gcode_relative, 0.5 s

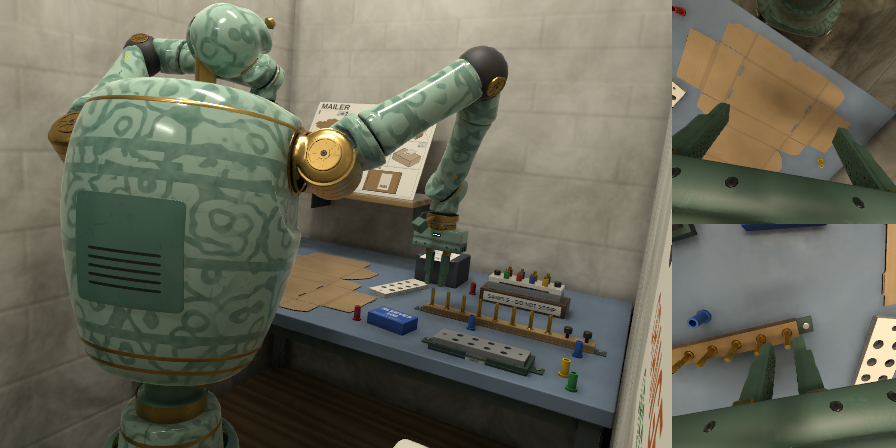R 374 -435 878, 0 1 -100, 32 95 1, 20. L 349 -15 1093, 0 0 -100, 0 100 0, 110. Base. Camera -804 -455 1203, 96 21 -18, 23 -97 7

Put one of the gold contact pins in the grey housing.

T1 G91 G1 X5.3 Y0.7 Z-27.6
